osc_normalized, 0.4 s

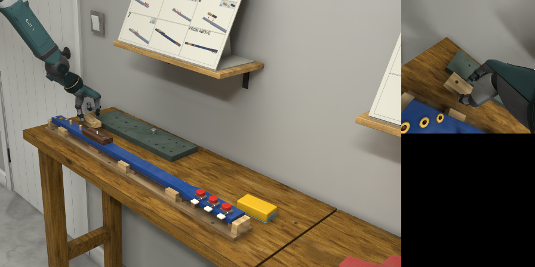R 83 598 921, -3 0 -100, 11 99 0, 19, tips 15 23 124, 16 71 125, 7 44 64. Base. Camera 1436 -261 1547, -63 67 -39, 71 70 5

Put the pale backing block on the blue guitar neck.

[-0.223, -0.284, 0.249, 0.005, -0.003, 0.095, 0.91, 0.000, 0.000, 0.000, 0.000, 0.000, 0.000, 0.000, 0.000, 0.000, 0.000, 0.000, 0.000]
